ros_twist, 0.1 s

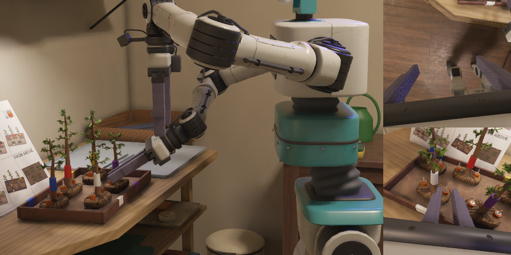R 572 -75 80, 85 12 -52, 14 -99 0, 21. L 408 165 271, 0 0 -100, 0 -100 0, 128. Base. Camera 260 1597 559, 6 -98 -20, -100 -5 -2

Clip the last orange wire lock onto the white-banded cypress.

right_twist: {linear: {x: -0.102, y: -0.022, z: 0.194}, angular: {x: -0.01, y: 0.40, z: -0.37}}
right_gripper: {position: 0.061}
left_twist: {linear: {x: 0.000, y: 0.000, z: 0.000}, angular: {x: 0.00, y: 0.00, z: 0.00}}
left_gripper: {position: 0.128}
cmd_vel: {linear: {x: 0.000, y: 0.000}, angular: {z: 0.00}}
